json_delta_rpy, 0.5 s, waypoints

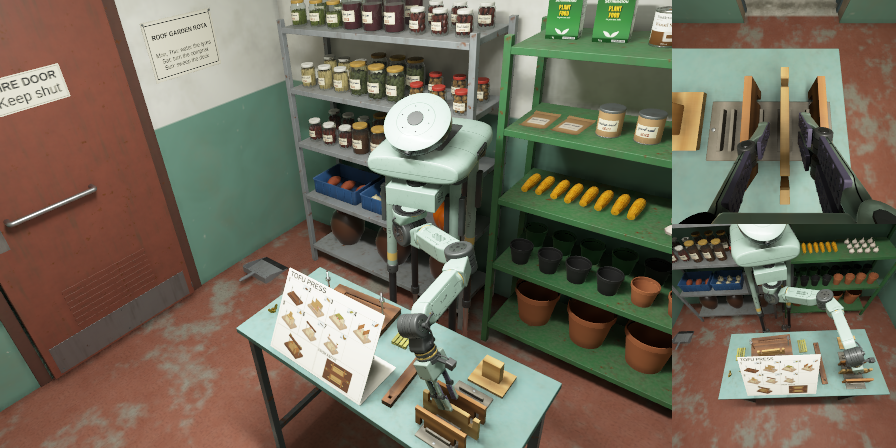R 836 366 906, 10 46 -88, 98 -22 0, 36. Base. Camera 1753 653 2105, -71 -46 -53, -49 86 -10

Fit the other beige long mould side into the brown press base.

{"arm": {"position": {"x": 0.1, "y": 0.0, "z": -37.5}}}
